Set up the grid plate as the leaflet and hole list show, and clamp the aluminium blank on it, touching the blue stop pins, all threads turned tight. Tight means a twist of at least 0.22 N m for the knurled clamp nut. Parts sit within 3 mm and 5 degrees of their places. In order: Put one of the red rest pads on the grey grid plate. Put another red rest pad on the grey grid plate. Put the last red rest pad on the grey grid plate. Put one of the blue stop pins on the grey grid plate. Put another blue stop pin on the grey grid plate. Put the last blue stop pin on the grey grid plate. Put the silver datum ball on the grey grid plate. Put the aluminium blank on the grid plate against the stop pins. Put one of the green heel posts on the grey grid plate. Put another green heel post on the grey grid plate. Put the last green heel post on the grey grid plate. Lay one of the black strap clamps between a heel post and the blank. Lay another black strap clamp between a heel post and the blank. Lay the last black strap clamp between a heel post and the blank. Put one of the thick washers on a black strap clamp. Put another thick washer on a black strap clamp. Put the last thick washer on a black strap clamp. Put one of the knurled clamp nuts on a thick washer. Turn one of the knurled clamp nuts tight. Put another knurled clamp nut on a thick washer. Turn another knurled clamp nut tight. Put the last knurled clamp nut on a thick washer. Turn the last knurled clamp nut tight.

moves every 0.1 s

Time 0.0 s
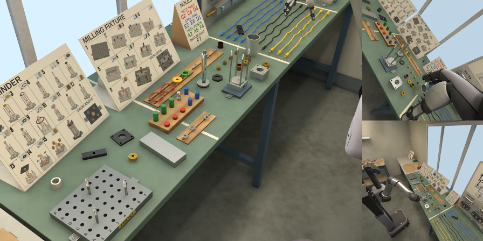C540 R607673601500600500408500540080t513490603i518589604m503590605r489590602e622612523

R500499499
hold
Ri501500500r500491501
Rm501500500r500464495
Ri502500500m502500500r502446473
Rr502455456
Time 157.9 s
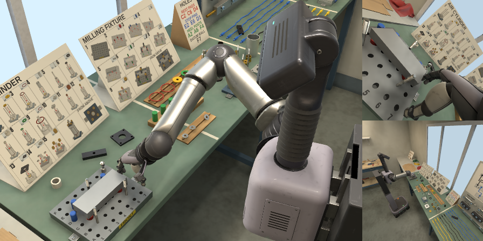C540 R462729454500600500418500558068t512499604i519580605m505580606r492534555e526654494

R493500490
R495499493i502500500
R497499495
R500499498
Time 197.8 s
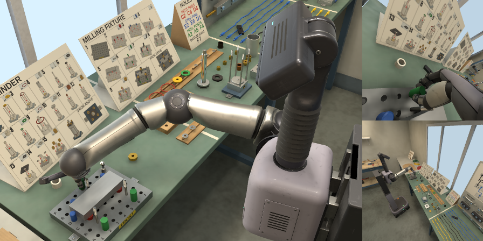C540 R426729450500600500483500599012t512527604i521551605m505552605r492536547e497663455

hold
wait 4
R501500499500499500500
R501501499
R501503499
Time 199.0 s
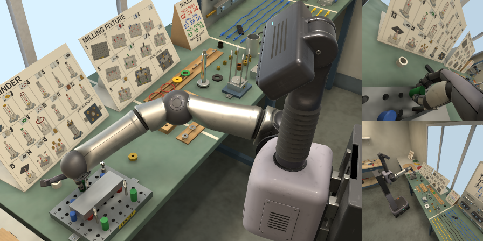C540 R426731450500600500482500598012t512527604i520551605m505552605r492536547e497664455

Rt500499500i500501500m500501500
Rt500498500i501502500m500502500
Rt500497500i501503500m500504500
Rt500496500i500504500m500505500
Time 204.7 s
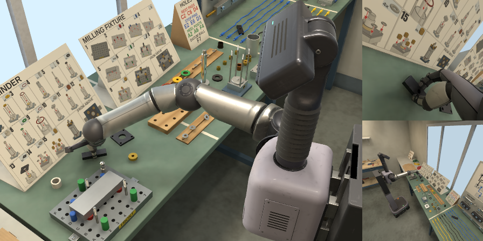C540 R427741491500600500470500595018t513525604i519556605m506556605r492534548e505669475

R504482484500487500500m498487495r500501499
R506475474500478500500
R508467463500468500500t502524490i499487496
R509464456500461500500m500487495r500501499e524469521
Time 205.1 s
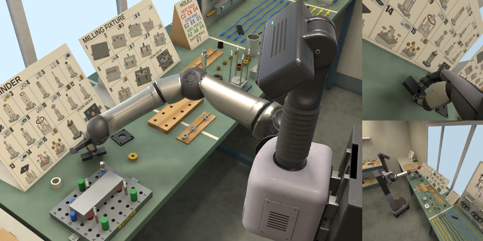C540 R428734484500600500450500587018t513525604i520556605m505556605r492535547e509661480

R510463451500457500500t502523491m500488495e525473520
R511465450500456500500t502522491i498488496e524478518
R511468449500456500500e521482514
R511471449500456500500t501521492
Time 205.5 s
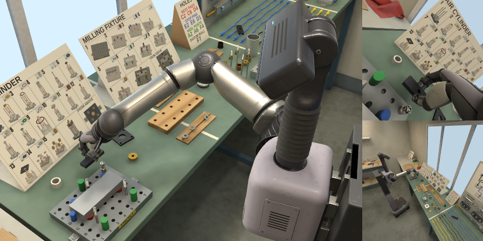C540 R432723469500600500415500552018t513525604i520556605m505556605r492536547e517653486

R510475449500456500500
R510480450500456500500t502522491
R510486450500456500500
R510490450500455501500e501506504
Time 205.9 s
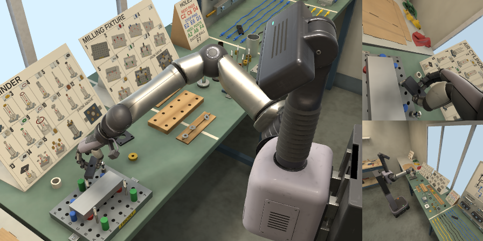C540 R435716452501600500400501504018t512525604i520556605m505556605r492536547e521650488

R510493450500455501500t503524490i499488496m499487494e497510502
R510494450500456500500e493515500
R510495450500456500500e488518496
R509495450500456500500t503525490i498487496e485520493
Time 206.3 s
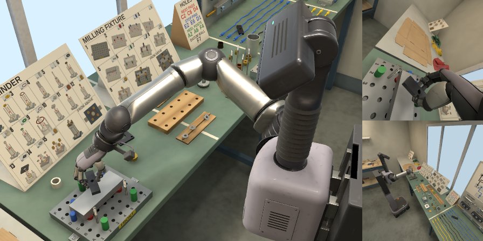C540 R439715436501600500411501455018t512525604i520556605m504556605r492536547e519654488

R509498454500459501500t503526489e484520491
R508501460500464501500e484521490
R506505471500474501500
R504506482500484500500t503525490
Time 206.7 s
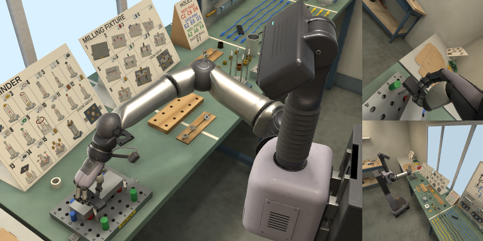C540 R441715422500600500438500422018t512525604i520556605m504556605r492536547e514660485

hold
R502502496
R501500498
hold
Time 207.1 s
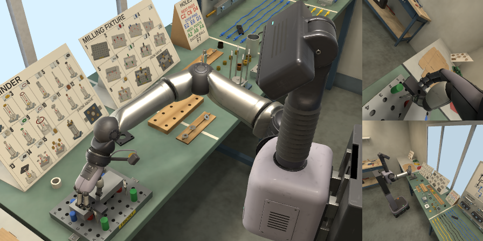C540 R442716420500600500443500418018t512525604i520556605m504556605r492536547e512662484

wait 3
R501499499
R501500499
R501502499
R501504499
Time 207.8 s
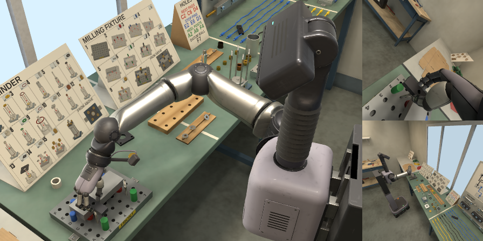C540 R442717420500600500443500418018t512525604i520556605m504556605r492536547e512662484

R501506499
R500506499
R500505499
R500504499
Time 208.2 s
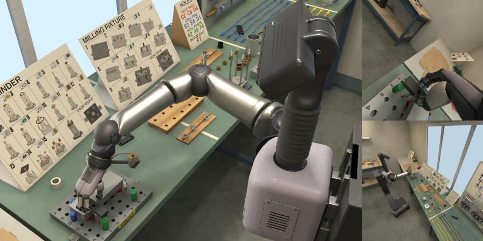C540 R442719420500600500443500418018t512525604i520556605m504556605r492536547e512663484

hold
hold
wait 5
R501500499
R501502499
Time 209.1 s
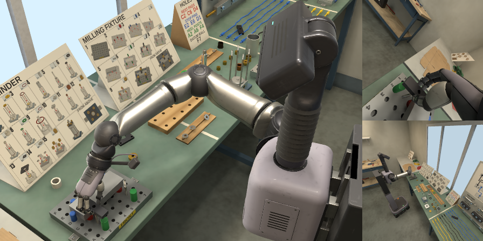C540 R442720420500600500443500418018t512525604i520556605m504556605r492536547e512663484

R501506499
R501509500
R501511499
R501510499
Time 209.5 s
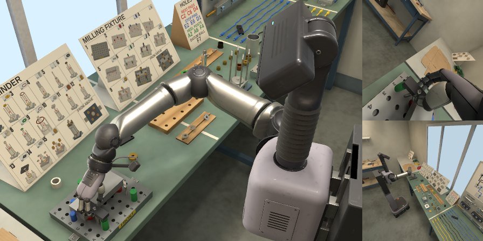C540 R442723420500600500443500418018t512525604i520556605m504556605r492536547e512665484

R501508499
R501505499t502519494i499490497m500491497
R501503499t501506498i500497499m500497499
Rt500499500i500501500m500501500
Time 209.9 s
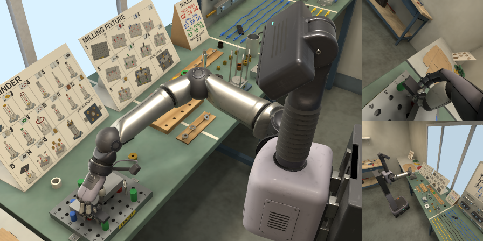C540 R442725420500600500443500418019t512524604i520556605m504556605r492536547e512666484

Rt500498500i500502500m500502500
Rt500497500i500503500m500503500
Rt500497500i500504500m500504500
Rt500491500i500507500m500507500r500499504
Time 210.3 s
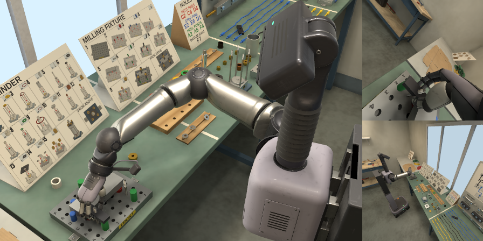C540 R442725420500600500443500418025t512521604i520559605m504559605r492536547e512666484

Rt501493500i500505500m500505500
Rm501503500r500500505
Rr500499505
hold
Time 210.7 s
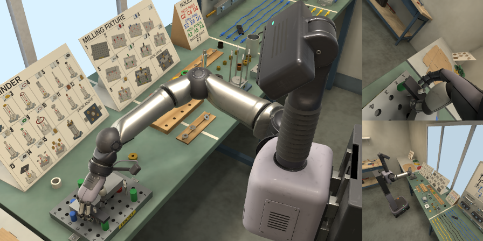C540 R442725420500600500443500418037t513514604i520564605m505564605r492535552e512666484

Rr500499503
Rr500499502
hold
hold
R501490501
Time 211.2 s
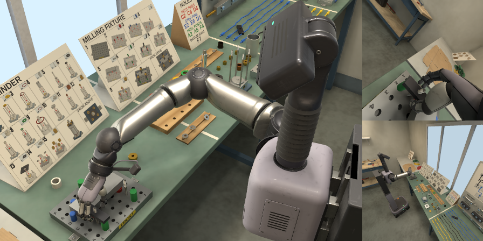C540 R442725420500600500443500418037t513514604i520564605m505564605r492534555e512666484

R501480505500501501500
R503469516500503501500
R506464529500505500500e519487517
R510469547500508500500e530491526
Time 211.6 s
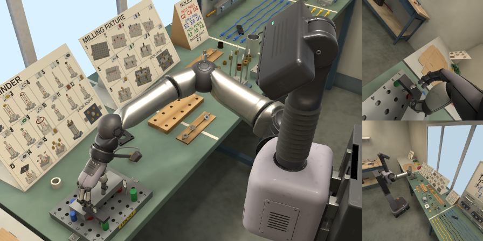C540 R443716427500600500439500420037t513514604i520564605m505564605r492534555e515662487

R512479562500511500500e538496531
R514490573500513500500e542501532
R515497577500514500500e542505529
R516500578500514500500
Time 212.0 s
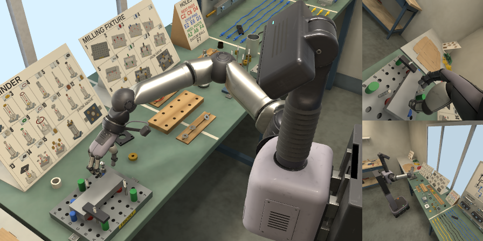C540 R447712451499600500428499430037t513514604i520564605m505564605r492534555e528662497

R516500579500514500500
R515500579500514500500
R515500579500514499500
R515501579500514499500e530508511
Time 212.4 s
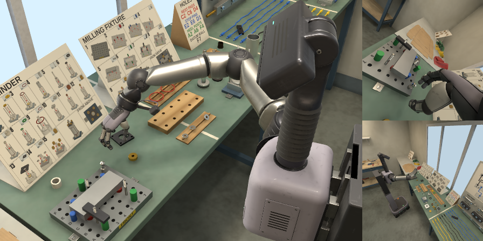C540 R451713478500600499418499443037t513514604i520564605m505564605r492534555e541663504

R515502579501515500500e526509509
R515504580501515500500e520510507
R515504579501514500500
R515506576500514500500
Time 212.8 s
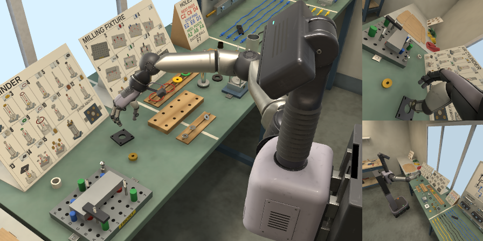C540 R456714505500600500410500457037t513514604i520564605m505564605r492534555e549666506

R513507571500513500500
R511506556501510500500
R508505540501507500500
R504502522501504500500
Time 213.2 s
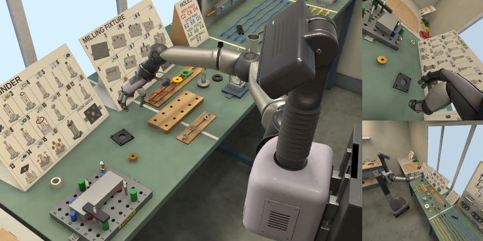C540 R459717524499600500405499468037t513514604i520564605m505564605r492534555e549668507

R502500509
hold
hold
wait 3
B500498500
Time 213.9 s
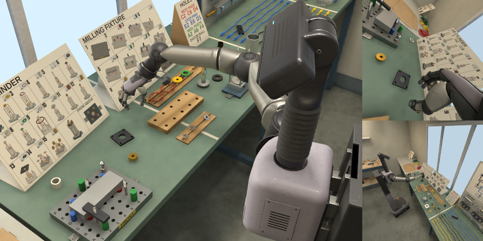C540 R459717525500600500405500469037t513514604i520564605m505564605r492534555e549668507

B500494499
B500488497
B501481496
B501474495
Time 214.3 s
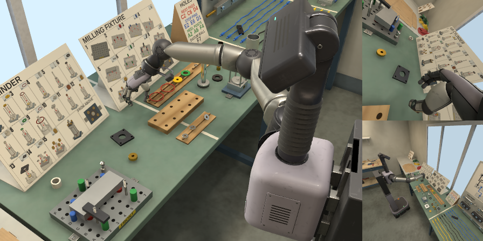C540 R462716531500600500405500469037t513514604i520564605m505564605r492534555e551668511

B501468494
B501462492
B502456491
B502451490
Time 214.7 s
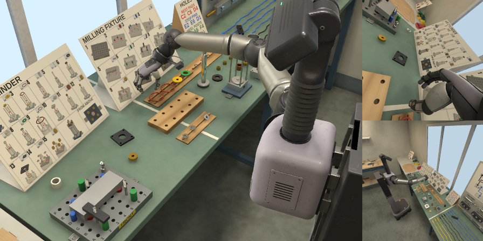C540 R471716550500600500404500472037t513514604i520564605m505564605r492534555e559668527

B502447489
B502443488
B502439488
B502435487
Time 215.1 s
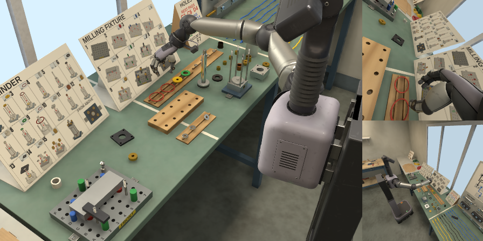C540 R485717578500600500403500475037t513514604i520564605m505564605r492534555e571668551

B502432486
B502430486
B502429486
B502428485
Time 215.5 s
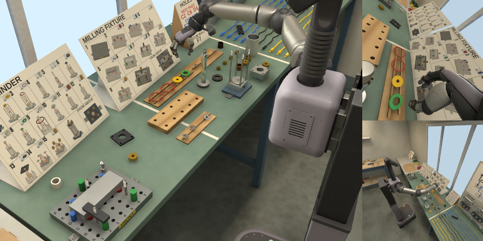C540 R503717611500600500402500479037t513514604i520564605m505564605r492534555e588668579

B502427485
B502427485
B502428485
B502430485
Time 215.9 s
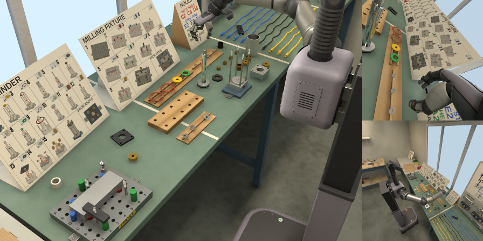C540 R523717644500600500401500484037t513514604i520564605m505564605r492534555e606668608

B502432486
B502434487
B502437488
B502441488
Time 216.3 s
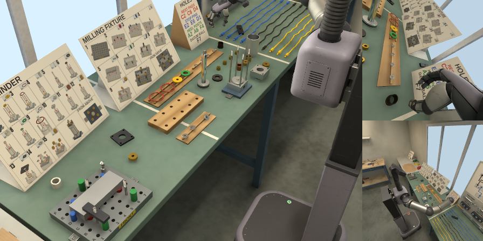C540 R542717672500600500401500488037t513514604i520564605m505564605r492534555e624668634

B502445489
B501450490
B501455491
B501460491
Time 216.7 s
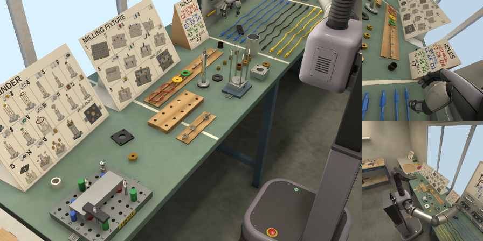C540 R557717693500600500400500491037t513514604i520564605m505564605r492534555e639668653

B502466493
B501472494
B501479496
B501485497
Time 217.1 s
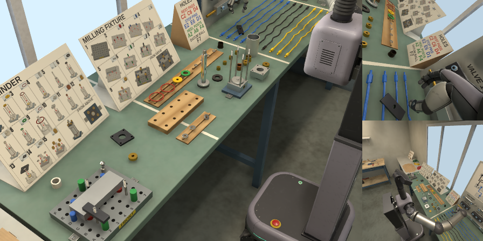C540 R565717704499600500400499492037t513514604i520564605m505564605r492534555e648668664

B500491498
hold
hold
hold
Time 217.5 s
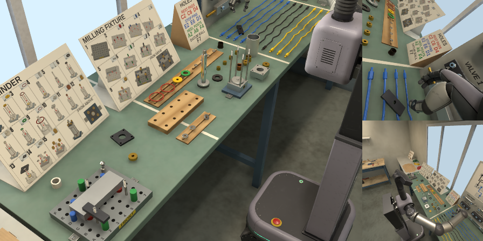C540 R566716705500600500400500493037t513514604i520564605m505564605r492534555e649668666

hold
hold
hold
hold
hold
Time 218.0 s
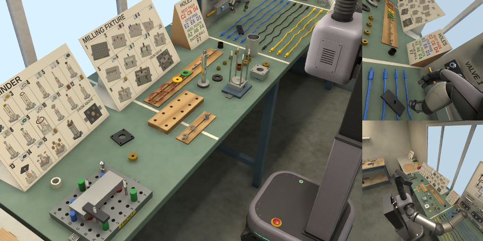C540 R566717705500600500400500493037t513514604i520564605m505564605r492534555e649668666

R502507499
R505516499
R508530498
R509538498500501499500
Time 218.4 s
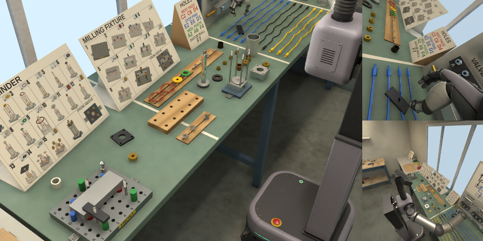C540 R568723705500600500400500493037t513514604i520564605m505564605r492534555e650669666

R508536498
R506528498
R503516499
hold
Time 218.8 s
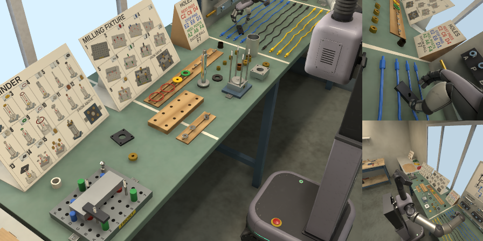C540 R570732705500600500400500494037t513514604i520564605m505564605r492534555e651672666

hold
hold
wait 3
R500503501
R500508504
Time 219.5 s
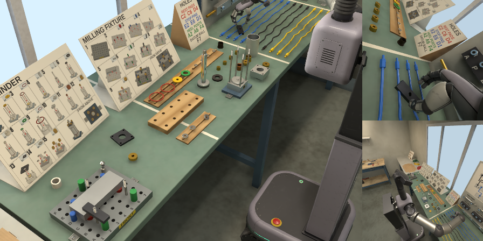C540 R570733706500600500400500494037t513514604i520564605m505564605r492534555e651672666

R500516506
R500521507
R500520504
R500515502
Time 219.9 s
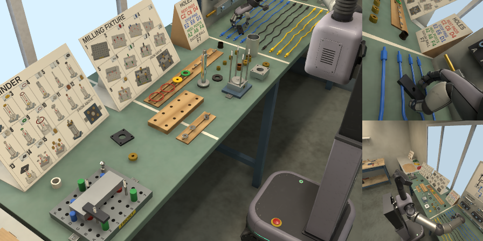C540 R570739708500600500400500494037t513514604i520564605m505564605r492534555e648675666

R500509500
hold
hold
Rt500504500i500496500m500496500
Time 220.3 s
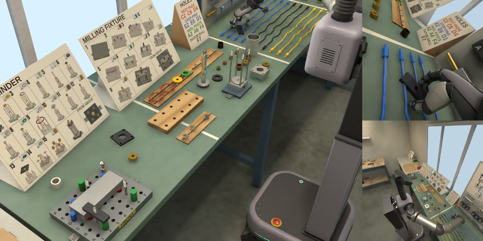C540 R570741708500600500400500494037t513514604i520564605m505564605r492534555e647676666

Rt500511500i500489500m500489500
Rt500508499i499497499m500497499r500500499
Rt500501500i500498500m500498500r499500500
Rt500502500i500496500m500496500
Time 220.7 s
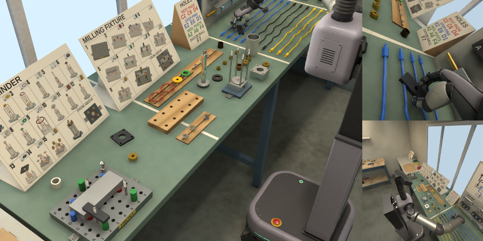C540 R570741708500600500400500494024t513521604i520558605m506558605r491533555e647676666

Rt501509498i500494499m500494499r500500499
Rt502522493i499489497m499489496r500500498
Rt503531487i498486495m499486494
Rt503529487m499487494r500500498
Rt503529487i498484495m499485494r500500498
